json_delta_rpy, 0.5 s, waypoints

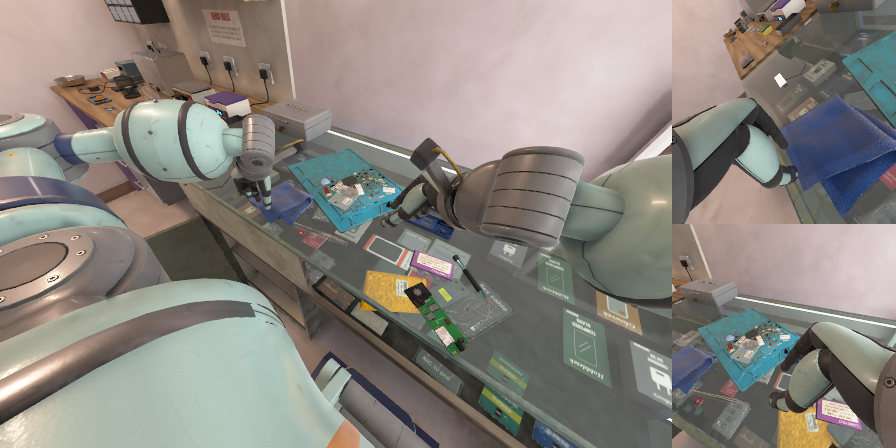R 401 146 144, -9 55 -83, 99 14 -1, 20, tips 15 22 125, 15 72 126, 6 43 74, -10 41 66. L 340 457 52, -1 0 -100, -15 -99 1, 16, tips 15 -25 124, 16 -68 125, 6 -43 74, -10 -40 65. Camera 112 49 415, 55 42 -72, 60 -80 -1

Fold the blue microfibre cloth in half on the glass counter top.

{"right": {"position": {"x": -0.1, "y": 0.0, "z": 0.1}, "thumb": {"thumb_x": -0.1, "thumb_y": 0.1, "thumb_z": 0.0}, "index": {"index_x": -0.1, "index_y": -0.4, "index_z": 0.0}, "middle": {"middle_x": 0.0, "middle_y": 0.0, "middle_z": -0.5}, "ring": {"ring_x": 0.0, "ring_y": -0.1, "ring_z": -0.3}}, "left": {"position": {"x": -0.5, "y": 0.3, "z": -24.5}, "grip": 0.22, "thumb": {"thumb_x": 0.0, "thumb_y": 3.5, "thumb_z": 0.0}, "index": {"index_x": -0.5, "index_y": -3.7, "index_z": 0.1}, "middle": {"middle_x": 0.0, "middle_y": -0.7, "middle_z": 0.2}, "ring": {"ring_x": 0.0, "ring_y": 0.0, "ring_z": 1.0}}}
